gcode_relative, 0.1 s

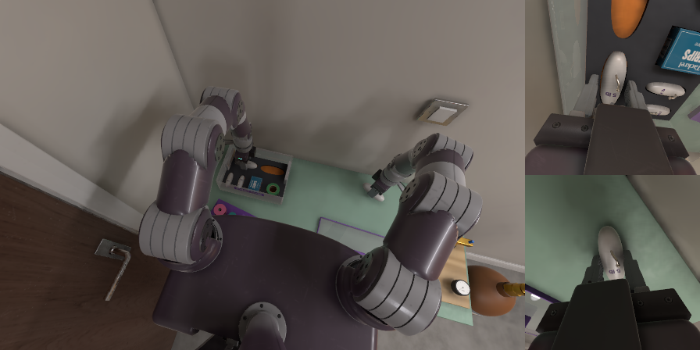R 478 -337 803, 1 -1 -100, 82 -57 1, 35. L 473 213 810, 0 0 -100, -100 1 0, 45. Base. Camera 5 15 1716, 42 11 -90, 25 -97 0

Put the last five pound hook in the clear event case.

T1 G91 G1 X0.0 Y0.2 Z15.7 A0.0 B0.0 C0.0 S0.0
T2 G91 G1 X-1.9 Y0.1 Z14.7
